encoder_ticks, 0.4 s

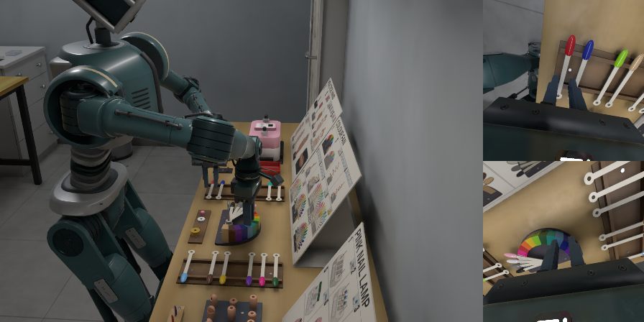R joints 87 22 -115 102 -99 66 -86, 398 -61 77, 1 0 -100, -18 -98 0, 20. L joints 26 58 -66 134 45 -88 159, 255 208 42, 0 0 -100, 100 -1 0, 20. Torso joints 420. Base. Camera 486 -1242 781, -8 91 -41, 100 8 -1
3041,2297,741,3214,920,2794,1067,20,2343,2707,1301,3571,2563,1048,3857,20,420,0,0,2048

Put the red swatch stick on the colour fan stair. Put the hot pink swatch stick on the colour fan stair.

3016,2428,742,3205,898,2776,1459,20,2343,2707,1302,3571,2565,1048,3857,20,419,0,0,2048
